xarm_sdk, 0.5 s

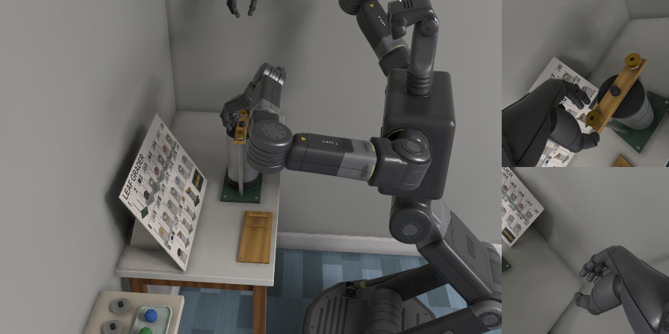R 584 -404 484, 0 0 -100, 89 45 0, 27, tips 15 26 124, 21 68 126, 4 68 125, -12 68 121, -28 70 109. L 499 -25 271, 0 0 -100, -96 28 0, 50, tips 15 -14 124, 24 -79 126, 6 -79 126, -10 -40 66, -21 -39 60. Base. Camera 128 1311 1132, 20 -78 -59, -97 -24 0
right.set_servo_cartesian([584.4, -404.0, 483.7, 179.8, -0.2, 116.9])
right.set_gripper_position(242)
right.move_thumb(14.5, 25.7, 124.4)
right.move_index(20.8, 68.2, 125.8)
right.move_middle(3.7, 67.9, 125.1)
right.move_ring(-12.5, 68.2, 121.4)
right.move_little(-27.5, 70.4, 109.4)
left.set_servo_cartesian([498.6, -25.2, 270.9, -180.0, -0.1, -106.5])
left.set_gripper_position(442)
left.move_thumb(14.6, -14.2, 124.4)
left.move_index(23.9, -79.5, 125.8)
left.move_middle(6.3, -78.9, 125.5)
left.move_ring(-9.8, -40.0, 66.2)
left.move_little(-21.0, -39.3, 59.7)
base.move(0.0, 0.0, 0.0)

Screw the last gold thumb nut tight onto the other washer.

right.set_servo_cartesian([584.5, -404.2, 483.7, 179.8, -0.2, 116.9])
right.set_gripper_position(247)
right.move_index(20.9, 69.0, 125.8)
right.move_middle(3.7, 68.0, 125.0)
right.move_ring(-12.4, 68.2, 121.4)
right.move_little(-27.5, 70.6, 109.4)
left.set_servo_cartesian([498.5, -25.1, 277.1, -180.0, -0.1, -106.5])
left.set_gripper_position(443)
left.move_thumb(15.4, -14.0, 125.1)
left.move_index(23.9, -79.7, 125.8)
left.move_middle(6.3, -79.1, 125.6)
left.move_ring(-9.9, -39.9, 66.0)
left.move_little(-21.6, -39.1, 59.0)
base.move(-0.1, 0.1, 0.0)
